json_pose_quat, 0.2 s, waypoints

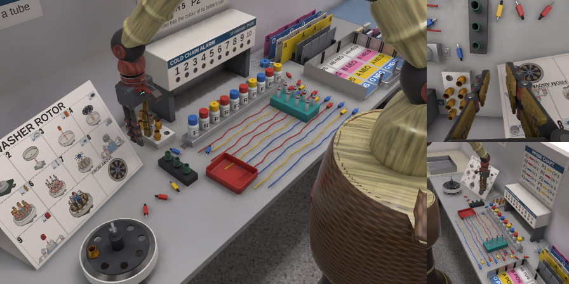R 700 -12 140, 0 0 -100, 26 97 0, 29. Base. Camera 175 729 871, 29 -70 -65, -93 -38 0
{"arm": {"position": [0.700, -0.012, 0.140], "rotation": [0.000, -0.131, -0.991, -0.001], "gripper": 0.029}, "base": [0.000, 0.000, 0.000]}

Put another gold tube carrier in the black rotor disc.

{"arm": {"position": [0.712, -0.077, 0.125], "rotation": [-0.001, -0.164, -0.986, 0.003], "gripper": 0.030}}
